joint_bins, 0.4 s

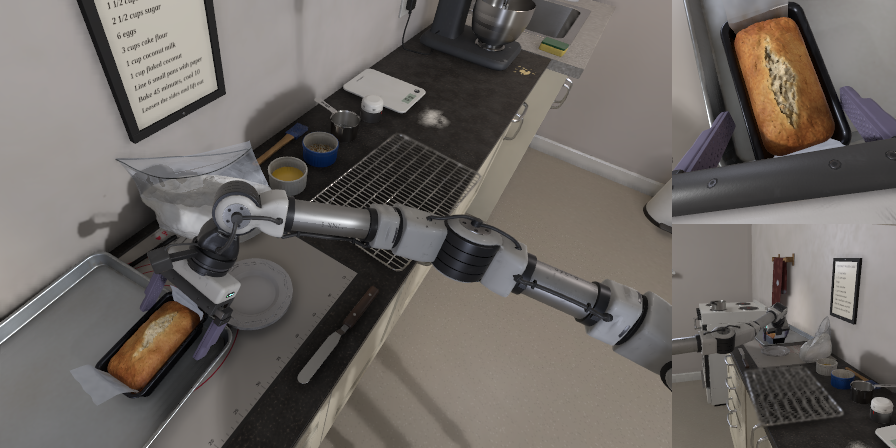R joints -45 89 -70 42 -80 72 -52, 458 743 952, -36 52 -77, 72 68 12, 110. Torso joints 570. Camera 139 596 1537, 64 -19 -75, -19 -98 8

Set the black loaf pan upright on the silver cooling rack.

139 126 125 155 128 130 170 255 128
